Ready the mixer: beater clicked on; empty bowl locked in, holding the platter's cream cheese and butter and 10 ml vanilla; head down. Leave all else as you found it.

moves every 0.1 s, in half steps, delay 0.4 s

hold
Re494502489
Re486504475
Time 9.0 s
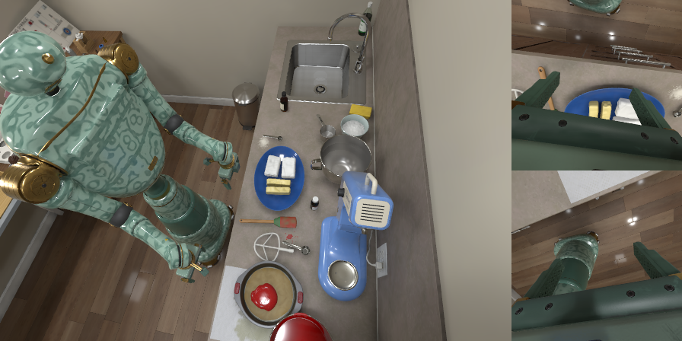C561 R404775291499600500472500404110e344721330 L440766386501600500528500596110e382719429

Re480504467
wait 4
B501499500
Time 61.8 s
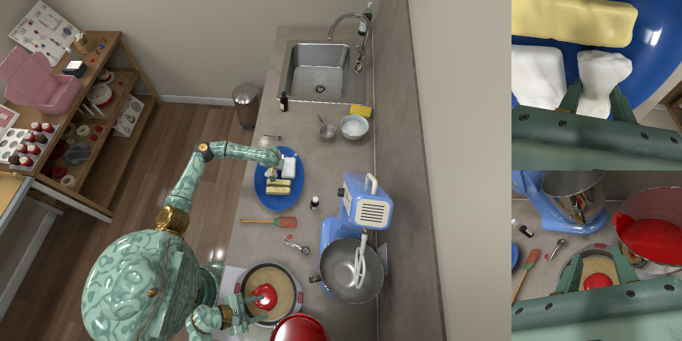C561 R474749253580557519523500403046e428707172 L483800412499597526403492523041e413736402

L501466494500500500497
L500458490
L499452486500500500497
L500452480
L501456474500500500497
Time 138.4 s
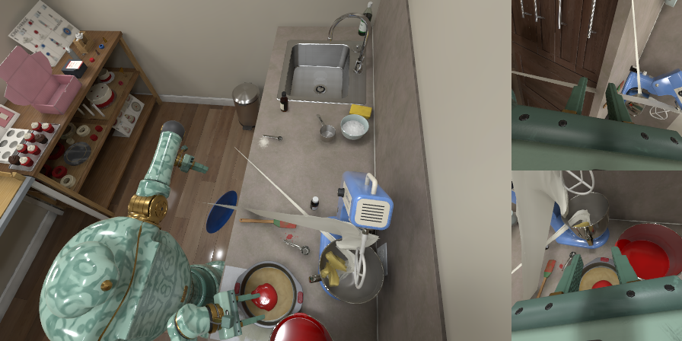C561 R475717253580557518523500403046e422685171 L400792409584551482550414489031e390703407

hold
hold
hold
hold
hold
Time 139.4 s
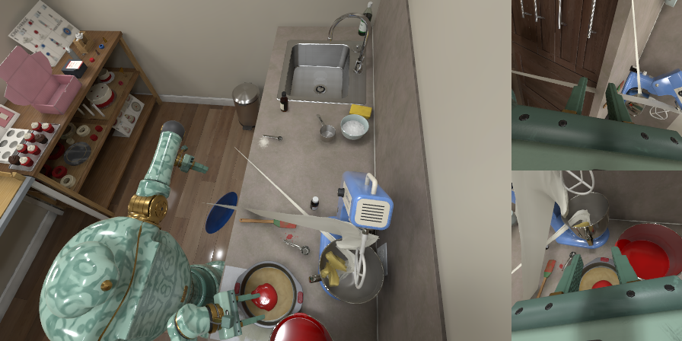C561 R475717253580557518523500403046e422685171 L400792409584551482550414489031e390703407

hold
hold
hold
hold
hold
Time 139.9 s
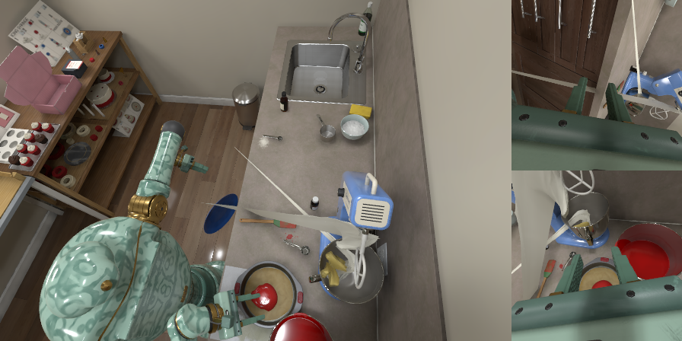C561 R475717253580557518523500403046e422685171 L400792409584551482550414489031e390703407

hold
hold
hold
hold
hold
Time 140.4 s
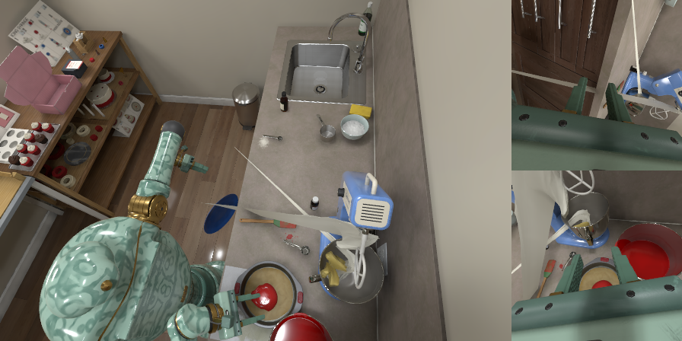C561 R475717253580557518523500403046e422685171 L400792409584551482550414489031e390703407

hold
hold
hold
hold
hold
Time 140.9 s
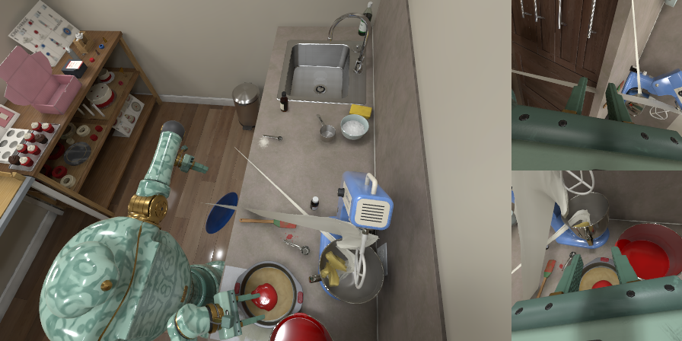C561 R475717253580557518523500403046e422685171 L400792409584551482550414489031e390703407

hold
hold
hold
hold
hold
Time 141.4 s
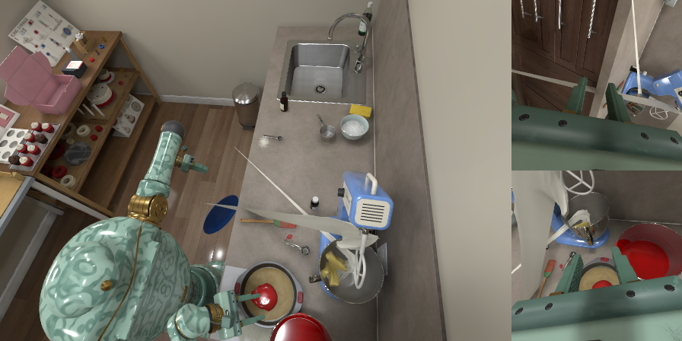C561 R475717253580557518523500403046e422685171 L400792409584551482550414489031e390703407

hold
hold
hold
hold
hold
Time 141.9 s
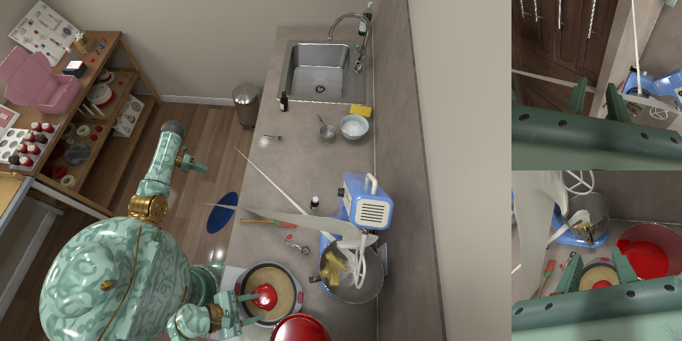C561 R475717253580557518523500403046e422685171 L400792409584551482550414489031e390703407

hold
hold
hold
hold
hold
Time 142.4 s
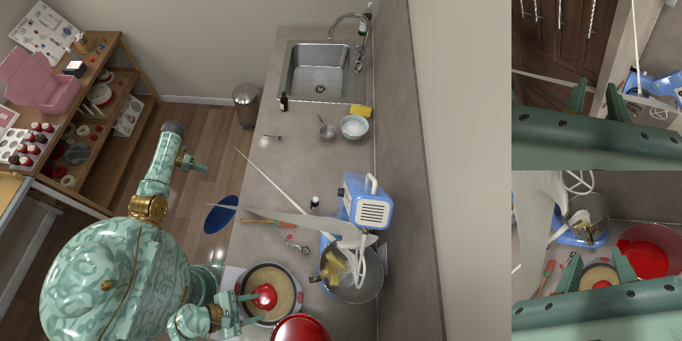C561 R475717253580557518523500403046e422685171 L400792409584551482550414489031e390703407

hold
hold
hold
hold
hold
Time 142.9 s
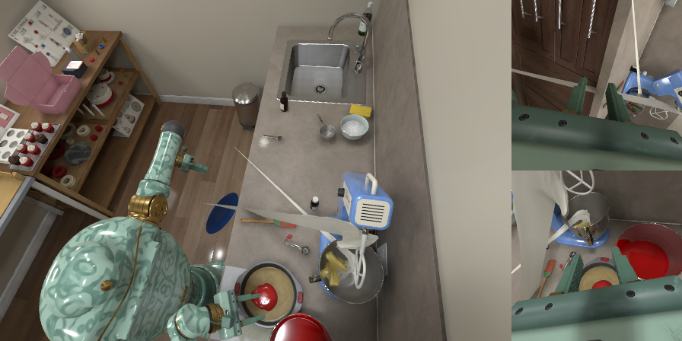C561 R475717253580557518523500403046e422685171 L400792409584551482550414489031e390703407

hold
hold
hold
hold
hold
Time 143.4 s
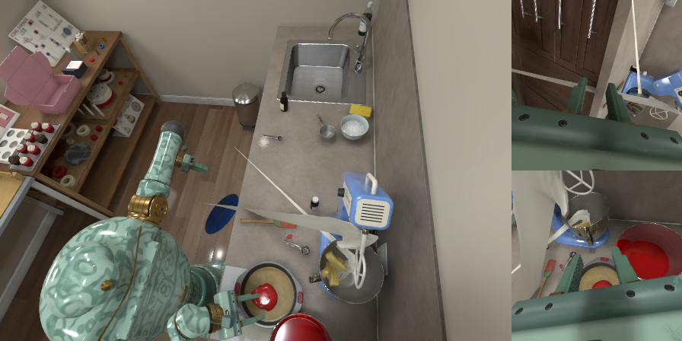C561 R475717253580557518523500403046e422685171 L400792409584551482550414489031e390703407

hold
hold
hold
hold
hold
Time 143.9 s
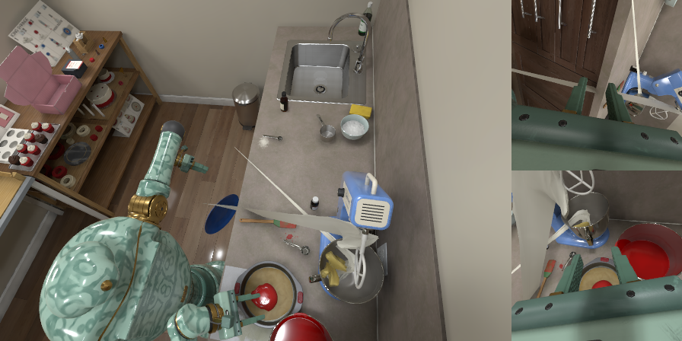C561 R475717253580557518523500403046e422685171 L400792409584551482550414489031e390703407

hold
hold
hold
hold
hold
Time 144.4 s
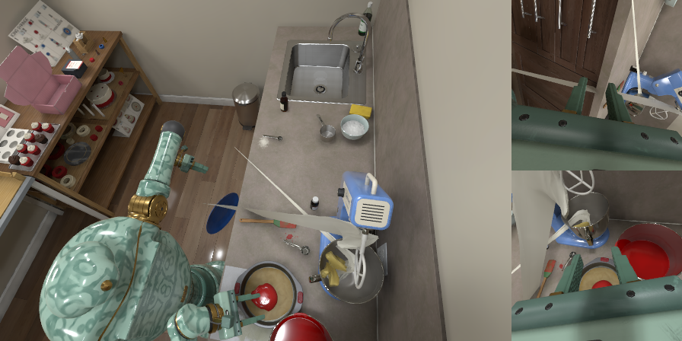C561 R475717253580557518523500403046e422685171 L400792409584551482550414489031e390703407

hold
hold
hold
hold
hold
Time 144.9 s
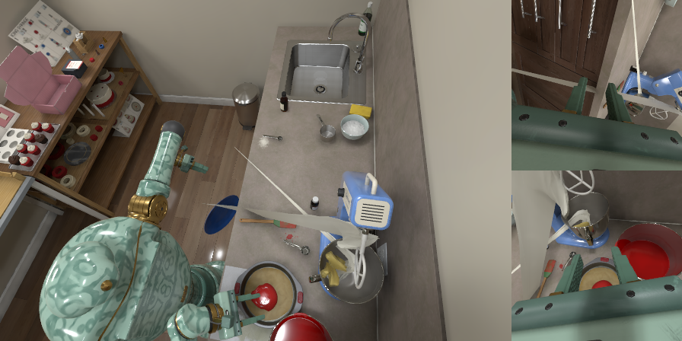C561 R475717253580557518523500403046e422685171 L400792409584551482550414489031e390703407

hold
hold
hold
hold
hold
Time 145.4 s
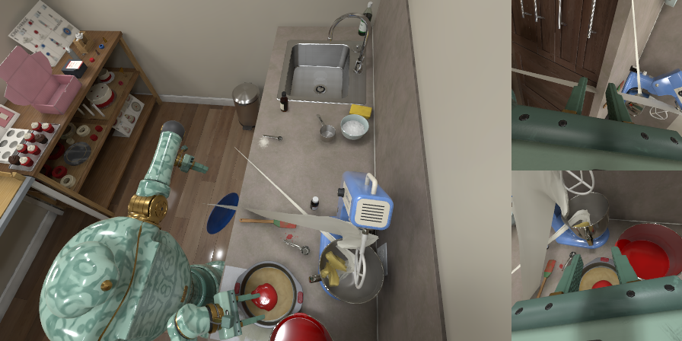C561 R475717253580557518523500403046e422685171 L400792409584551482550414489031e390703407

hold
hold
hold
hold
hold
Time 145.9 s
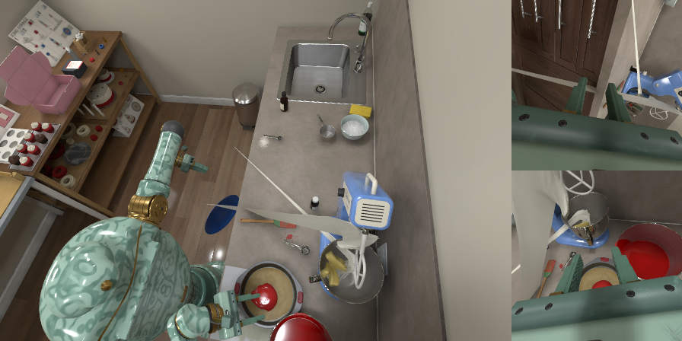C561 R475717253580557518523500403046e422685171 L400792409584551482550414489031e390703407

hold
hold
hold
hold
hold
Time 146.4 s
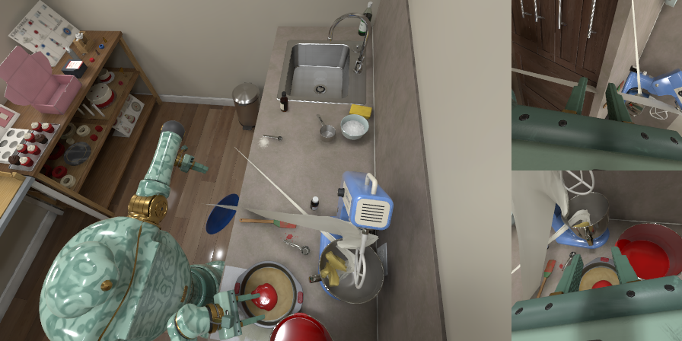C561 R475717253580557518523500403046e422685171 L400792409584551482550414489031e390703407

hold
hold
hold
hold
hold
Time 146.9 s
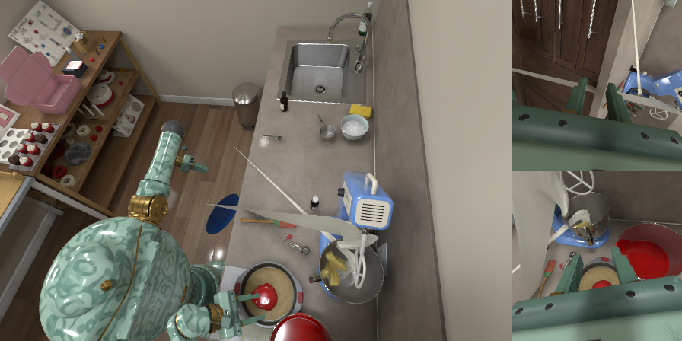C561 R475717253580557518523500403046e422685171 L400792409584551482550414489031e390703407

hold
hold
hold
hold
hold
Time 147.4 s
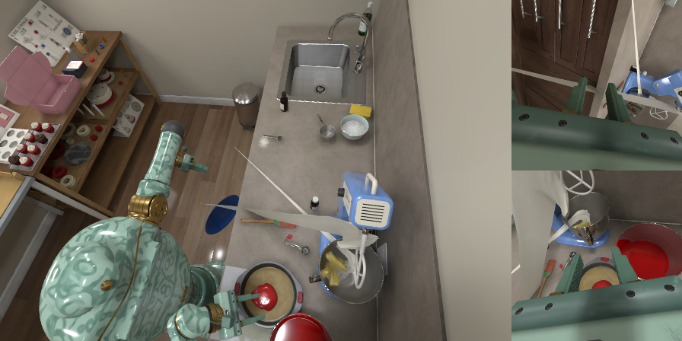C561 R475717253580557518523500403046e422685171 L400792409584551482550414489031e390703407

hold
hold
hold
hold
hold
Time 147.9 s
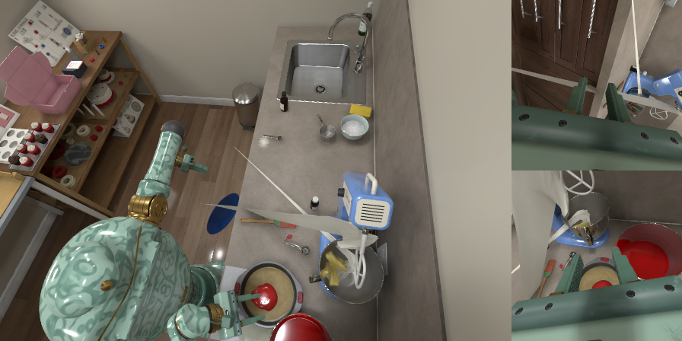C561 R475717253580557518523500403046e422685171 L400792409584551482550414489031e390703407

hold
hold
hold
hold
hold
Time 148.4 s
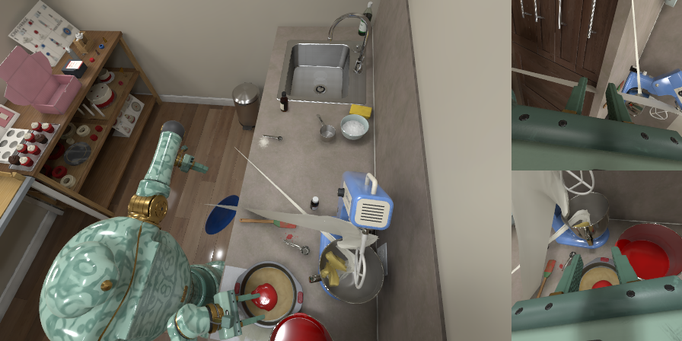C561 R475717253580557518523500403046e422685171 L400792409584551482550414489031e390703407

hold
hold
hold
hold
hold
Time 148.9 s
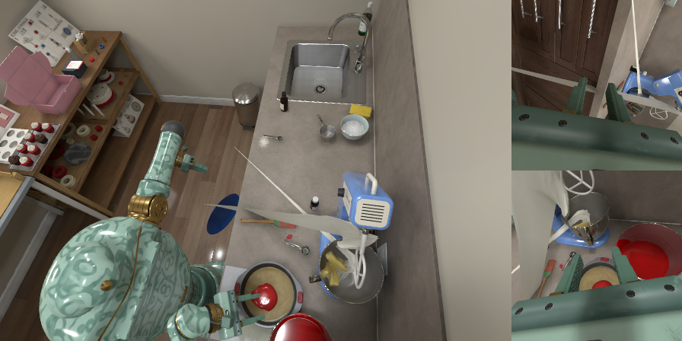C561 R475717253580557518523500403046e422685171 L400792409584551482550414489031e390703407

hold
hold
hold
hold
hold
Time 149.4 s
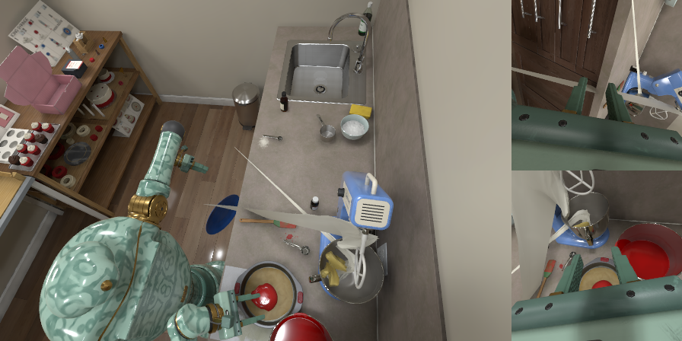C561 R475717253580557518523500403046e422685171 L400792409584551482550414489031e390703407

hold
hold
hold
hold
hold
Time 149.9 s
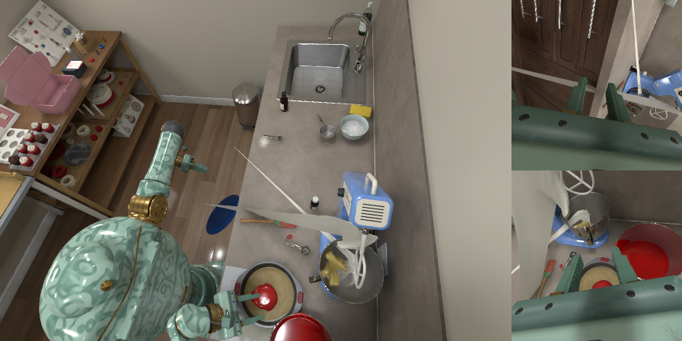C561 R475717253580557518523500403046e422685171 L400792409584551482550414489031e390703407

hold
hold
hold
hold
hold
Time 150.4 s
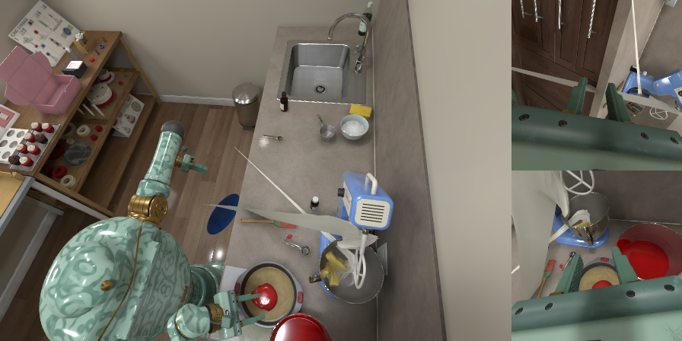C561 R475717253580557518523500403046e422685171 L400792409584551482550414489031e390703407

hold
hold
hold
hold
hold
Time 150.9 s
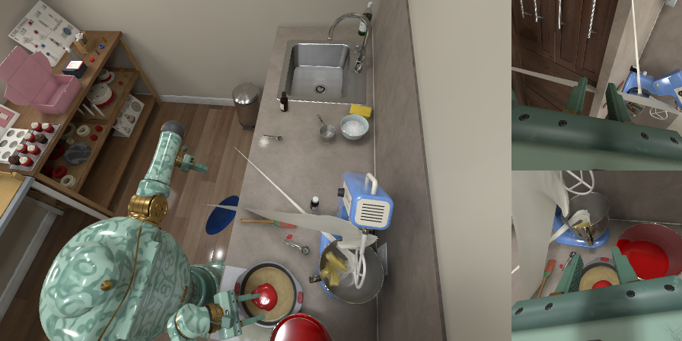C561 R475717253580557518523500403046e422685171 L400792409584551482550414489031e390703407

hold
hold
hold
hold
L498524484507502515504
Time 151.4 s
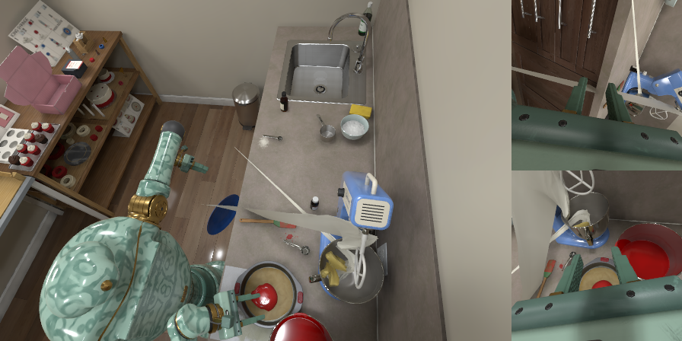C561 R475717253580557518523500403046e422685171 L400792409584551482550414489031e390703407

L496550468513506533508
L495560461516508541500
L495558461516510541505
L492558460514510542500
L492558463514510542505
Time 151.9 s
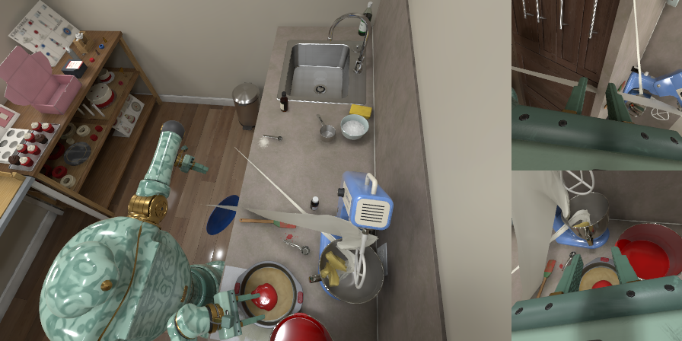C561 R474717253580557518523500403046e422685171 L399796407580558483556418486039e390701407

L492556463516510541500
L492556463516508541505
L491556462516508541500
L492554463516510541505
L492548463514510537500
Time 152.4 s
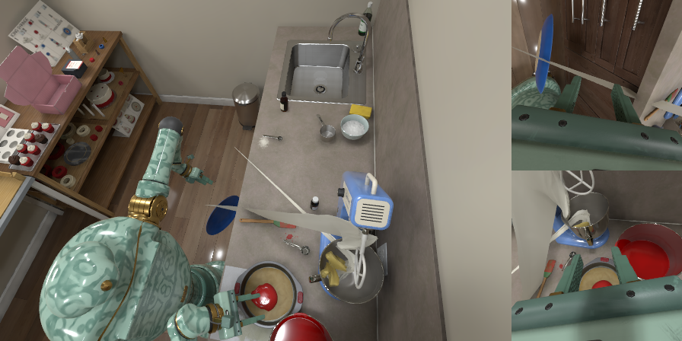C561 R475717253580557518523500403046e422685171 L398811397552584487579447471049e392696406

L492544466511508534500
L494542469513506533504
L494540472513508533500
L491542472513508533505
L489550468514508537500
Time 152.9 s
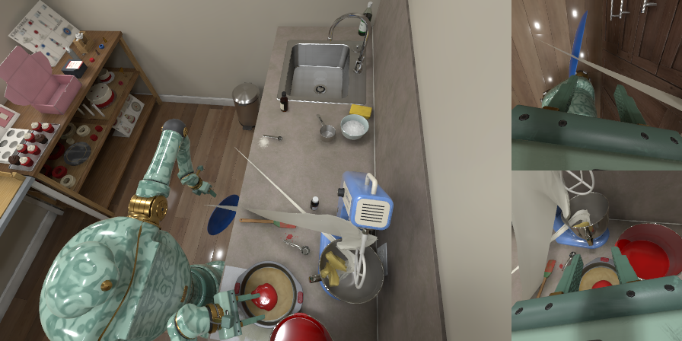C561 R475717253580557518523500403046e422685171 L397826387519598497589481459059e394703406

L488554464514508542504
L487554467514508537500e507592477
L485552477510508530500e502582476
L481554492506504518500
L482552503
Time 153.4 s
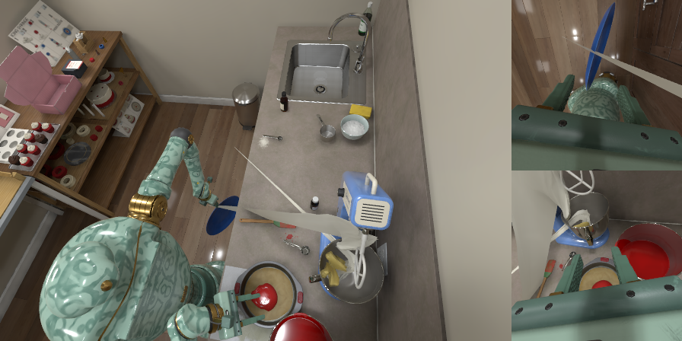C561 R474717253580557518523500403046e422685171 L395838379489599508587514453072e396720404

L488534504
hold
L500500500
L500500500
hold
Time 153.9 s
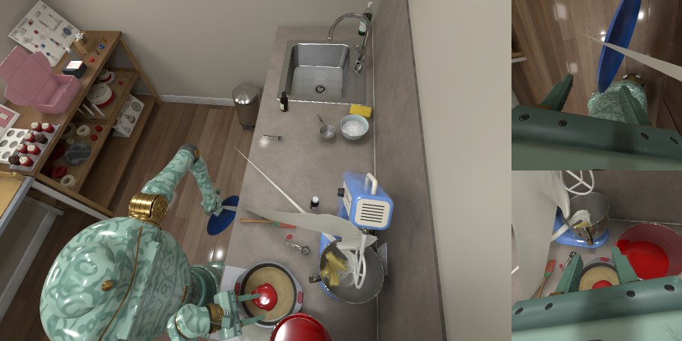C561 R475717253580557519523500403046e422685171 L391852376471594515581533451072e396736399

hold
L494520502500498497492
L490542503501494494485
L488552504501492494500
L489550506501492494496
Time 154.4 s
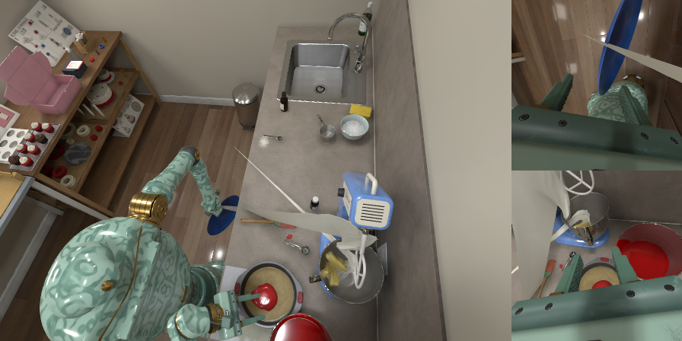C561 R475717253580557518523500403046e422685171 L391853376471595515581532451072e396736399

L489546506501494494500
L489542506501496494497
L489540506
L491538504500500500496
L491536504
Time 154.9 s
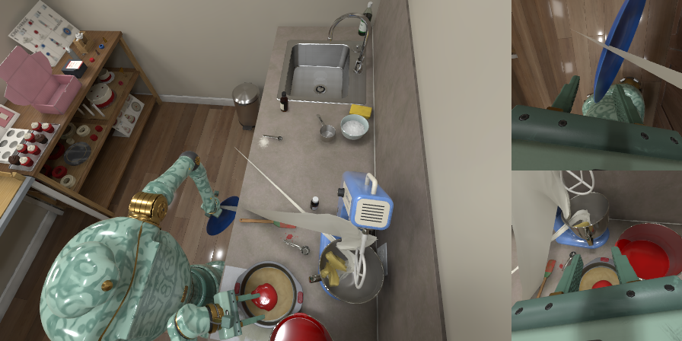C561 R475717253580557519523500403046e422685171 L389864377474596514585529455053e393745394

L492532503
L494520502
hold
hold
hold
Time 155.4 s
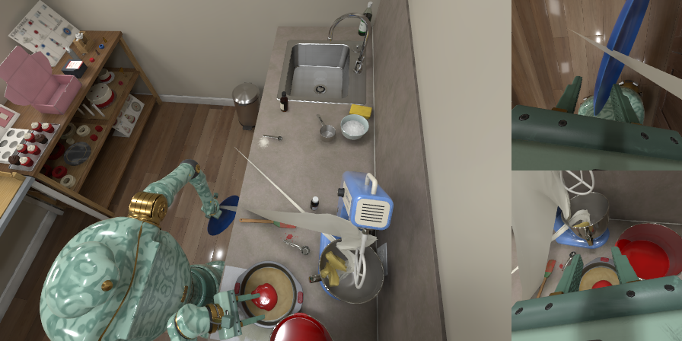C561 R475717253580557519523500403046e422685171 L386875379475596514585528456046e392753389

L498500501500500500460
L498500501500500500460
L500500500500500500460
L500498500500500500488
hold
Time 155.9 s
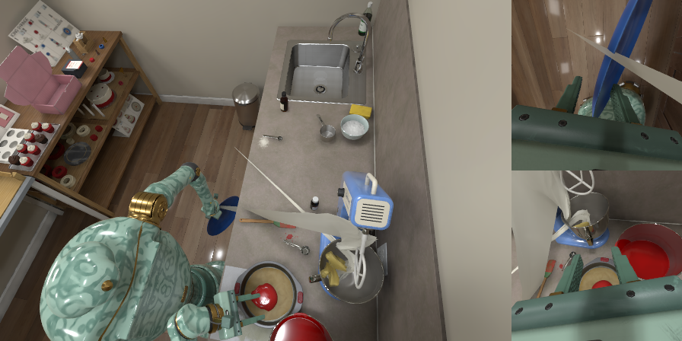C561 R475717253580557518523500403046e422685171 L386876379476596514585528456046e392754388

hold
hold
hold
L512500493
L525500486
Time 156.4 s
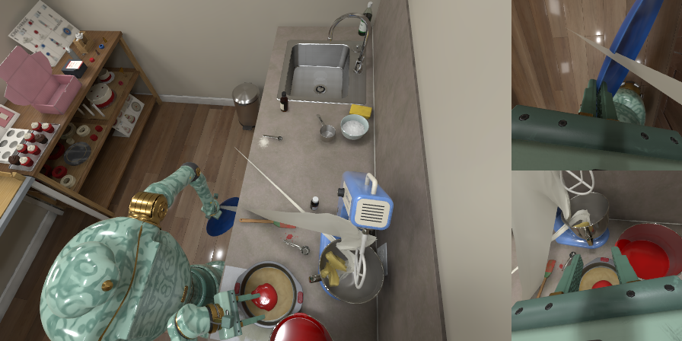C561 R475717253580557518523500403046e422685171 L385876379475596514585528456004e392754388

L532500483
L533498485
L533498485500502497500
L533500485
L534500482
L534500482
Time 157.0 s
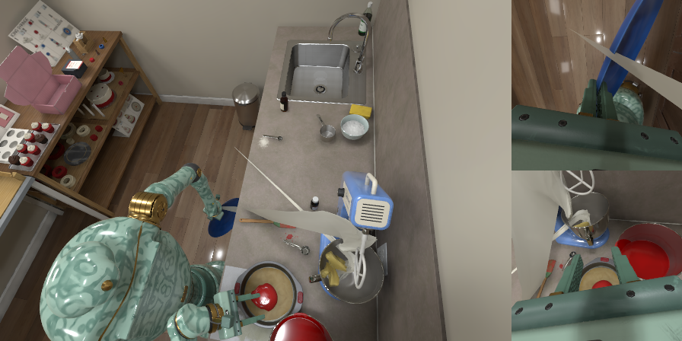C561 R475717253580557518523500403046e422685171 L390876376475596514586529457004e394755387

L535498483
L532498486
L520498490
hold
L503498498
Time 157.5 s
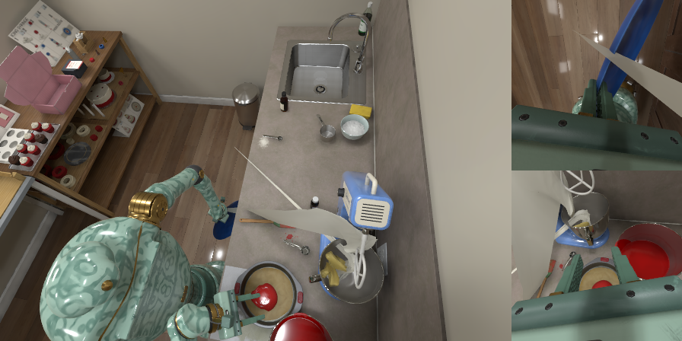C561 R474717253580557518523500403046e422685171 L398877372475596514586529457004e397756385

hold
hold
R499492498e500496500 L503492498e500492500
R499478498e498488501 L503480498e497480500
R497464500e496476501 L504466499e494468499
R497454500e496466501 L501454502e491456504
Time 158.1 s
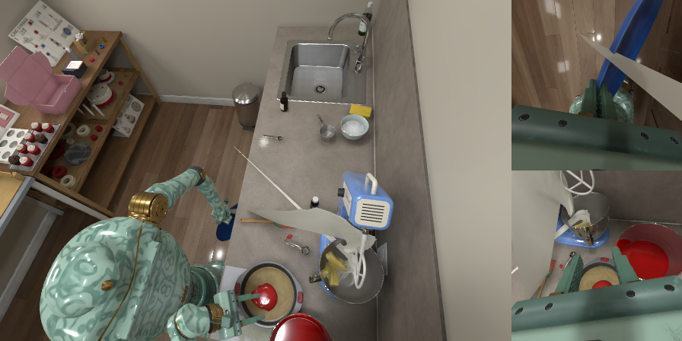C561 R474717253580557518523500403046e422685171 L401876371475596514586528457004e398757384

R498448501e494462502 L500446500e492450509
R500452500e496464501 L500448500500500497500e492452509
R499458498e496466501 L501452502e494454505
R499460498e496466501 L501454502502500496500e494456502
R499454498e496462501 L500450500e494454502
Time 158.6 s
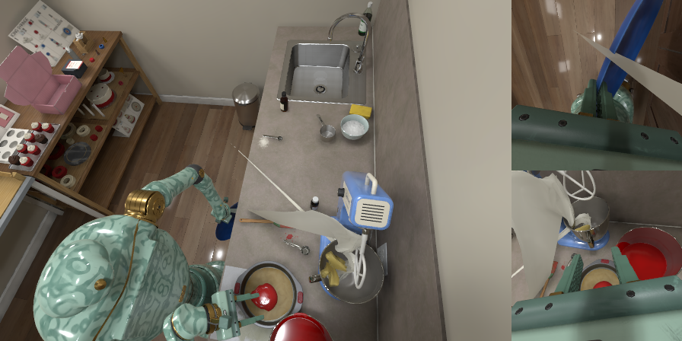C561 R474709253580557518523500403046e421678171 L401869371475596514585528456004e397748385

R499456498e496462501 L500452500503500498500e493456500
R499454498e496462501 L500450500e494456502
R499458498e497466500 L500454500e496458501
R499460498e498466501 L500454500e496456501
R499458498e498464501 L501452502e494456502
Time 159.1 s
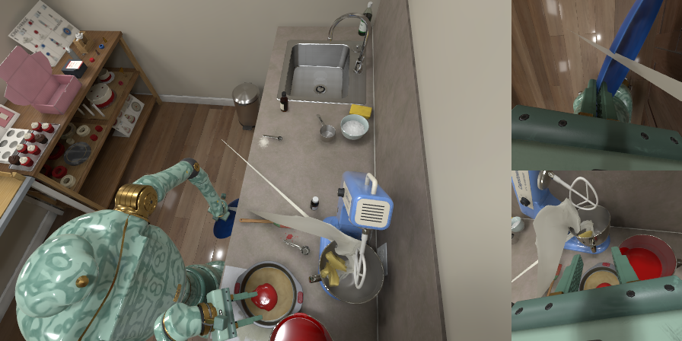C561 R474697253580557518523500403046e420668172 L401856371476596513586527456004e395736385

R499456498e498466501 L503452500e494456502
R499464498e500470500 L502460499e495462496
R502476499e500480500 L500472500e494472492
Re500494500 Le494490492
R499498498
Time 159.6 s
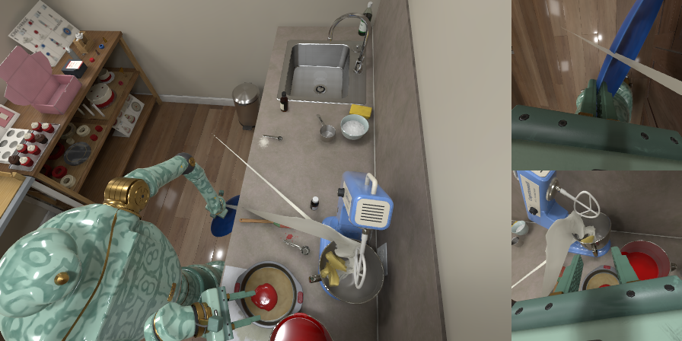C561 R474686253580557518523500403046e420659172 L401845371476596514585528456004e394725385

hold
hold
hold
hold
hold
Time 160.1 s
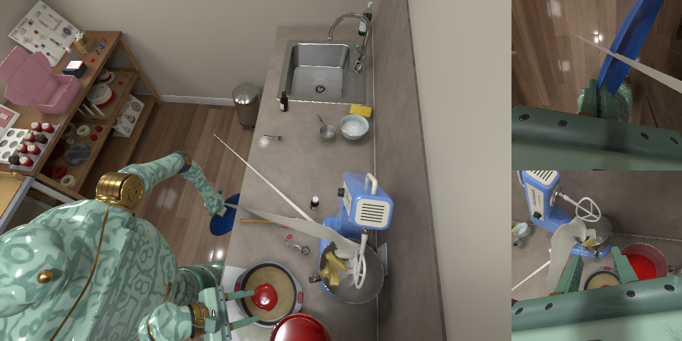C561 R475682253580557518523500403046e420657172 L401841371476596514586528456004e393722384

hold
hold
L494484499502486493500
L489474498502470489500
L484472499502464486500
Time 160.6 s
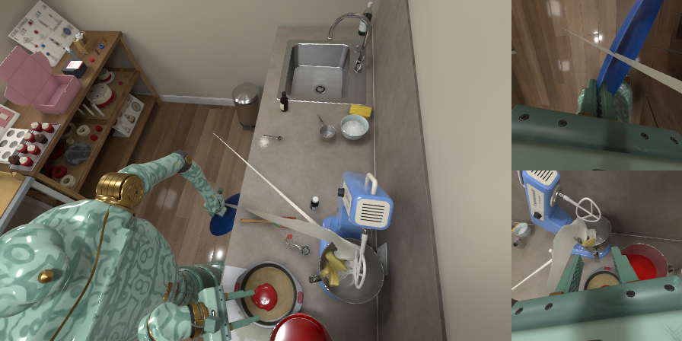C561 R475682253580557518523500403046e420657172 L401841371476596514586528456004e393722384

L484474499500464487500
L484472499500464487500
L486472501500464487500
L484472499499464486500
L484472499500464487500
